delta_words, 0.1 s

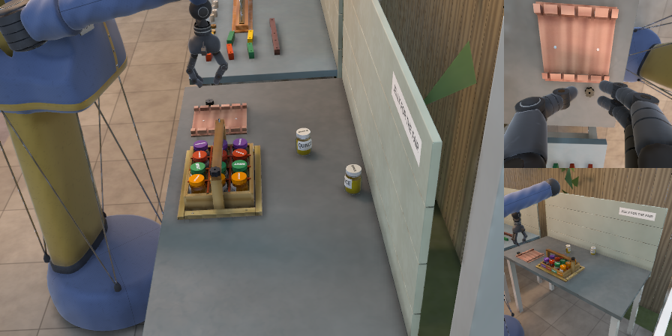R -226 1056 2066, -1 100 -1, -100 -1 1, 36, tips 0 -30 177, 15 28 178, -15 29 178. Base. Camera 1185, -4 58 82, 100 6 0

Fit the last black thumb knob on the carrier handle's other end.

R left 2 down 36 away 35 cw 5 open 1t500501500i500500500m500500500 B500500500
